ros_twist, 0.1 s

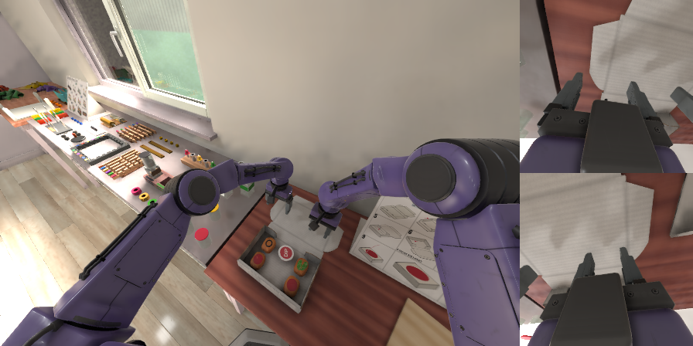R 506 -178 45, -1 0 -100, -47 -88 0, 49. L 597 -15 55, -2 -4 -100, -47 -88 5, 83. Base. Camera 134 10 667, 73 9 -68, 12 -99 0

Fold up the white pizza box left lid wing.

right_twist: {linear: {x: 0.002, y: 0.000, z: -0.086}, angular: {x: 0.00, y: 0.00, z: 0.00}}
right_gripper: {position: 0.049}
left_twist: {linear: {x: 0.001, y: -0.002, z: -0.082}, angular: {x: 0.00, y: 0.00, z: 0.00}}
left_gripper: {position: 0.083}
cmd_vel: {linear: {x: 0.000, y: 0.000}, angular: {z: 0.00}}
